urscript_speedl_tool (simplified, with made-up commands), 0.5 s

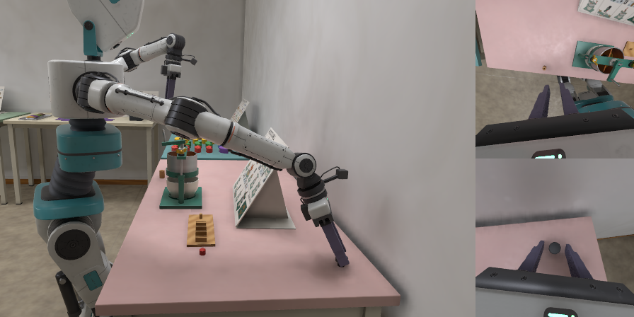R 283 442 855, 46 88 -7, -16 0 -99, 55. L -289 137 1543, -12 99 -5, 37 0 -93, 26. Base. Camera 474, 1 23 97, 100 -4 0

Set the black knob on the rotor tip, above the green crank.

right: speedl(in_tool([0.000, -0.001, 0.008, 0.00, 0.00, 0.00]), a=5)
right: rq_move(217)
left: speedl(in_tool([-0.026, 0.112, 0.049, -0.36, -0.84, -0.93]), a=5)
left: rq_move(203)
set_base([0.000, 0.000, 0.000])
